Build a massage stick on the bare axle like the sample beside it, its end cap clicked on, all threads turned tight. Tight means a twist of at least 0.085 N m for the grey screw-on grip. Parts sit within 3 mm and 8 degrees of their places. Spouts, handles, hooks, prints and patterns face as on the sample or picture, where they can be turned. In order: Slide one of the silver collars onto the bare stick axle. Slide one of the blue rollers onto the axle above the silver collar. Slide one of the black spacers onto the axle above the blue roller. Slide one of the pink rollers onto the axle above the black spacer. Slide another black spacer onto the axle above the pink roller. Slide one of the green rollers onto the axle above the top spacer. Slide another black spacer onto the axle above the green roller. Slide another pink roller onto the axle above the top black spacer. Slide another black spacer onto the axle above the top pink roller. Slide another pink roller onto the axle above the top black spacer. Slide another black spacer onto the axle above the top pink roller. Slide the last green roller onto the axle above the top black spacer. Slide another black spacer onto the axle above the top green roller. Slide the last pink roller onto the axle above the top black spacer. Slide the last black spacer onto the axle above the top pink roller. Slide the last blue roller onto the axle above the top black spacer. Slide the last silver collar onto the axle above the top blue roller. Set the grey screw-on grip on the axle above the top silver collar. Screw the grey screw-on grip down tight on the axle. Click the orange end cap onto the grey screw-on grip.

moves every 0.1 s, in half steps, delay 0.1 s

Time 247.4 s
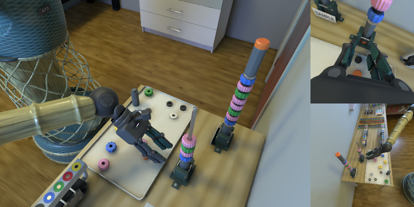C548 R501654335570564468458500409040e356589302

R501532502
R500514500
R500504500
hold
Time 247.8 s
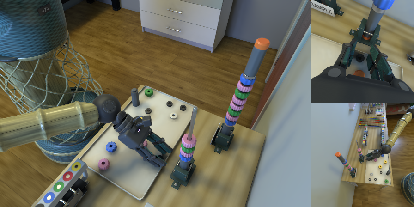C548 R501658335570564468458500409040e356591302

R501500502500500500478
hold
hold
hold
hold
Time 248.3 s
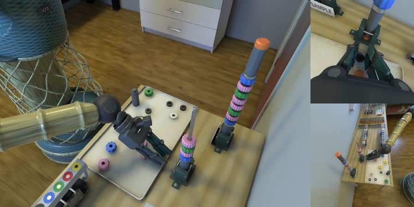C548 R501658335570564468458501409024e357591302

hold
R500494500498500501492
R500474500e498494499
R502450499e494482495
